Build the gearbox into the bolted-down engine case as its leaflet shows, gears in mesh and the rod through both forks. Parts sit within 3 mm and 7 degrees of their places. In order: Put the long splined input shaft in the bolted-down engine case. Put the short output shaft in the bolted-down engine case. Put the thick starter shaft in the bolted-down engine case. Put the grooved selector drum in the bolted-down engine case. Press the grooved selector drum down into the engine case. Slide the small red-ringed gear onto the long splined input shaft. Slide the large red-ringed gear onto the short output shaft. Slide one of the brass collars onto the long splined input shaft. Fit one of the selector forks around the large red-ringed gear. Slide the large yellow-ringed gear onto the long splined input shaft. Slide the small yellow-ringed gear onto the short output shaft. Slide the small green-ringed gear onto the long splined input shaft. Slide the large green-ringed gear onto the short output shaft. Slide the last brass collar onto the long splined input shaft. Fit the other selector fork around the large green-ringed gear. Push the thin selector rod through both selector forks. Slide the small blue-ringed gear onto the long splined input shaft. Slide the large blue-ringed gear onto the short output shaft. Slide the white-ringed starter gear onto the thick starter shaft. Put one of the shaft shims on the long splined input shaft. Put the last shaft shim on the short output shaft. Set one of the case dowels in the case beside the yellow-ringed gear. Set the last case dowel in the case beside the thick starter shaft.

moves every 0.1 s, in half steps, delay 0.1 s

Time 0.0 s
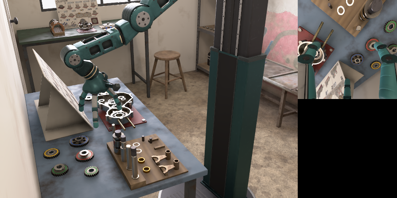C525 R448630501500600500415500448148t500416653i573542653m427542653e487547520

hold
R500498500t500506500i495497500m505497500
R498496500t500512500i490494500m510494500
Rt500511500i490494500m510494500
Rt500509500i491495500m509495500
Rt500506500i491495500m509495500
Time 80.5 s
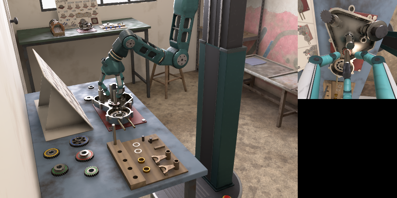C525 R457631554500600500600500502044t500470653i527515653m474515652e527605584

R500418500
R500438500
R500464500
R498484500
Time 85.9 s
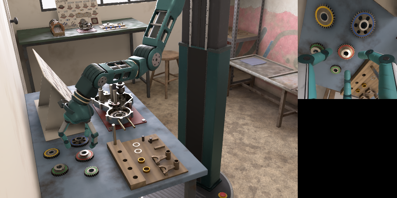C525 R437645475501600501592499538069t500449653i532519644m465520648e494588533

R500514498t500512490i497498495m509495490
Rt500511488i498499499m503498495
Rt500512489m502499499
Rt500508497i494497498m503498498
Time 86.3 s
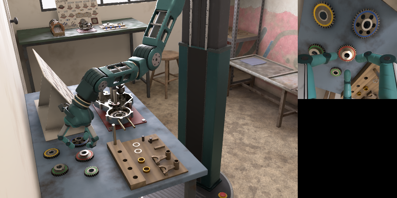C525 R437648475500600500592500538048t500463643i526515637m474515637e494588533

Rt500497503i499500500m501499500
Rt500498499
Rt500501496
R500504500t500505495
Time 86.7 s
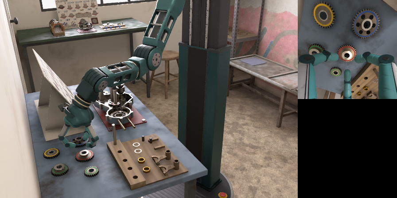C525 R437648475500600500592500538043t500467639i524514636m475514636e494588533

R500518498500496500500t500503498i495497497m506497497
R500532498500492500500t500507497i488493493m512493493
R500544498t500501500i499500500m501500500
R500546500i505503503m495503503
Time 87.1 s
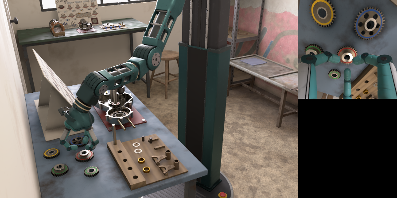C525 R437652474500600500591500542028t500473635i518510632m482510632e494588533

R500538500
R500524500
R500512500
hold
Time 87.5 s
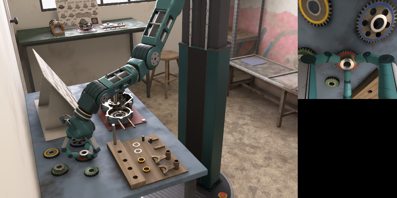C525 R437659474500600500591500542040t500472636i524514636m476514636e493587532

hold
Rt500505500i497499500m502499500
Rt500507500i496498500m504498500
hold
Rt500499500i496498500m504498500
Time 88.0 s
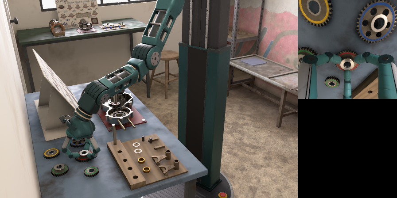C525 R437659474500600500591500542034t500476636i522513636m477513636e493587532

Ri500500501m500500501
Rt500502498i495497497m505497497
Rt500507496i490494494m510494494
Rt500510494i487492491m513492491
R500496500t500509496i488493493
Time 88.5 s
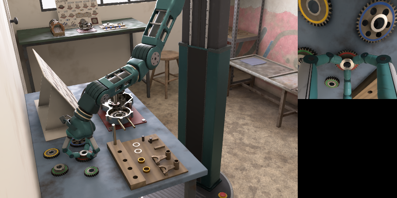C525 R437659474500600500591500542029t500476635i520511635m480511635e493587532

R500482500m511493493
R500458500
R500428510500504500500t500508495
R503406526500510500500
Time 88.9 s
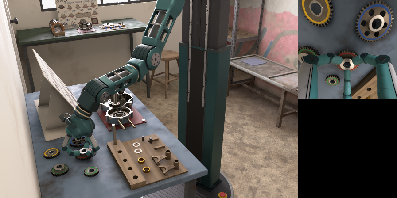C525 R437656474500600500591500542028t500477636i519511635m481511635e494588532

R507402549500520500500
R513412569500528500500
R516432584502534498500
R516448593502538498500
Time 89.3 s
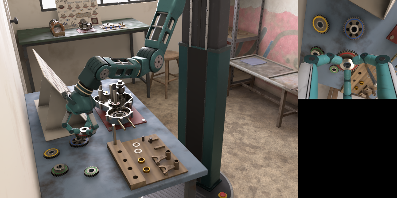C525 R438637483499600499595501530028t500477635i519511635m481511635e497593538

R517464599502540500500
R517470599502540500500
R517474599502540498500
R514474597502540498500
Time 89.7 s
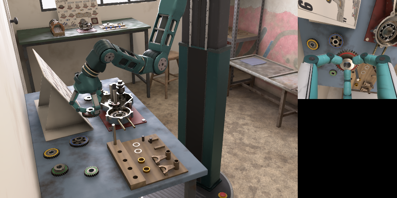C525 R442629503499600499600501503028t500477635i519511635m481511635e502598547

R515474599502540500500
R516474597502540500500
R517474599502540500500
R516474597502538500500
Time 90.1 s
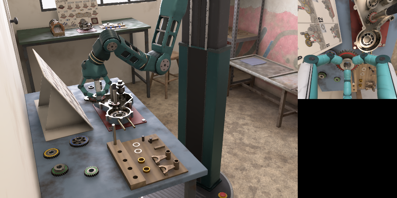C525 R445624522500600499597500475028t500477635i519511635m481511635e505601555

R516476593502530500500
R515478589502522498500
R514480587502514498500
R515484589502512500500
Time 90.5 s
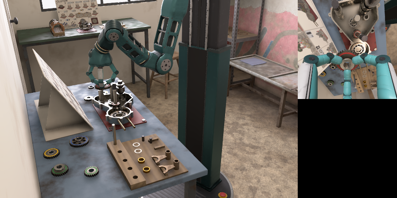C525 R448619541500600499589500455028t500477635i519511635m481511635e507603561

R515494591502520500500
R514506587502530500500
R512520565502534500500
R507528539502534500500
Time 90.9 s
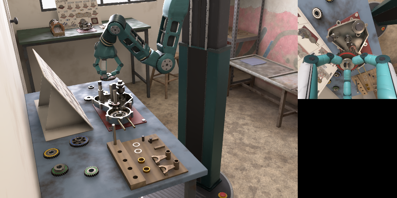C525 R451617558500600499584499445028t500477635i519511635m481511635e511604567

R504530520502532500500
R500526508500528500500
R500518502500516500500
R500510500
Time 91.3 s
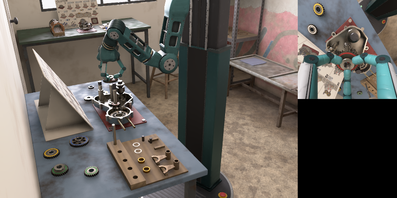C525 R452624565500600499567499426028t500477635i519511635m481511635e514605569

R500504500
hold
hold
Rm511494494
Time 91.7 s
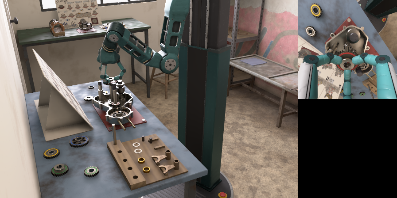C525 R452625566500600499565499424028t500477635i519511635m481511635e515605569

R500504500500496500500
R502510502500494500500
R502516502
R502520500500498500500
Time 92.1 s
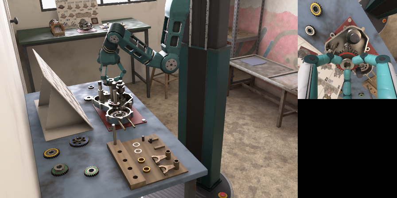C525 R452627566500600500567499426028t500478635i519511635m481511635e516605570

R500534500
R500548500
R500562500
R502566500
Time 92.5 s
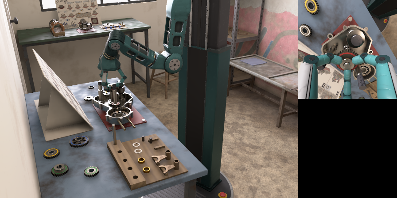C525 R452635566501600500568499426028t500478635i519511635m481511635e519606571

R500556500500500502500
R500542500
R500528500
R502522500
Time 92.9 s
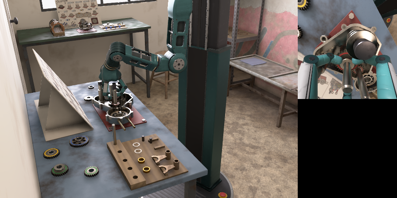C525 R452645566500600500568500426028t500478635i519511635m481511635e524606572

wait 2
R500500500
hold
Rt500506496i491496495m509495495
Rt500502499i497498499m503498499
Rt500499500i500500501m499500500
Rt500499500i501500500
Rt500498500i501501500m499501500
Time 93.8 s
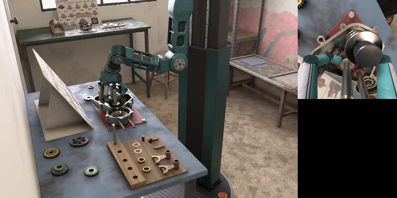C525 R452648566500600500568500426030t500476635i520511636m480512636e525606573

Rt500498500i502501500m498501500
Rt500497500i503502500m497502500
hold
R500500500i503502500
hold
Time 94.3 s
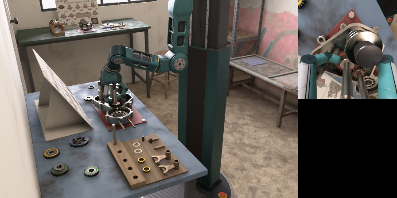C525 R452648566500600500568500426036t500473635i522513636m477513636e525606573

R500496500
R500484500i499500500
R500464500
R500436500i500500501
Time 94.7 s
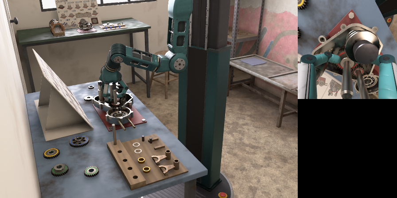C525 R452646566500600500568500426038t500472635i524514636m476514636e525606573

R500414500t500500501
R500414500m499500501
R500428500t500499501
R498454500
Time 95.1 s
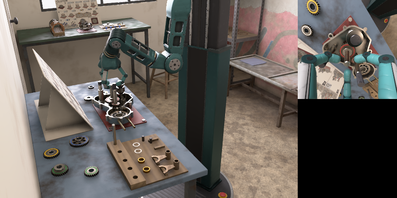C525 R452630566499600500568500426039t500472636i524514636m476514636e519606571

R498478500
R500502500
R502516500
R502516500
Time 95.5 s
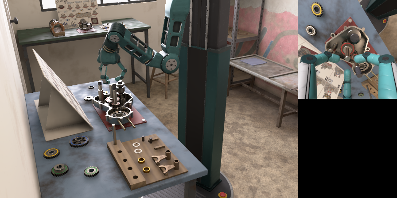C525 R452626566500600500568500426040t500472637i524514636m476514637e516605570

R500508500
hold
hold
Ri501500500
Rt500494506i506504506m494503506
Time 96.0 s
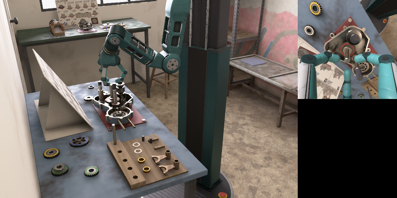C525 R452628566500600500568500426040t500472637i524514636m476514637e517606570

Rt500479514i521512515m479512515
Rt500461516i533519516m467519516
Rt500454509i537521509m463521509
hold
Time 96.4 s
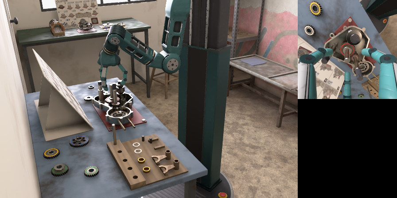C525 R452628566500600500568500426100t500441653i550529653m450529653e517606570

Rt500483498i517510498m483510498
Ri508505499
hold
Rt500499500
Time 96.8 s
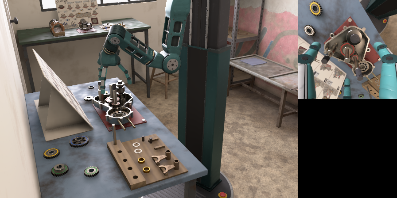C525 R452628566500600500568500426148t500416653i573542652m428542652e517606570

hold
R500498500500498500500t500506500i498499500m503498500
R500486498500494500500t500512500i493496500m508496500
R499470494500488500500t500512500i490494500m511494500
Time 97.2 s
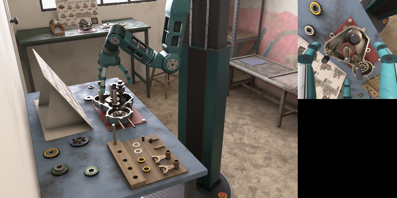C525 R452628566500600500568500427147t500420653i571541653m429541652e517606570

R499458484500476500500t500509500i491495500m510494500
R499456472500466500500t500506500i491495500m510494500
R497464450500462500500t500504500i491495500m510494500
R497476429500464498500t500504500i491495500m510494500
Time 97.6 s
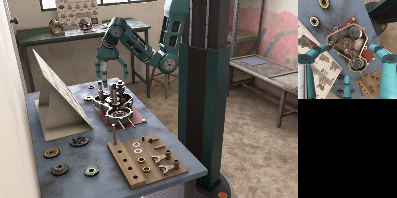C525 R452619561500600500581500441119t500432653i559534653m442533653e514605569

R499492407500474500500t500506500i491495500m510494500
R502506392500482500500t500507500i491495500m510494500
R513514386500486500500t500508500i491495500m510494500
R525514385498484498500t500508500i491495500m510494500
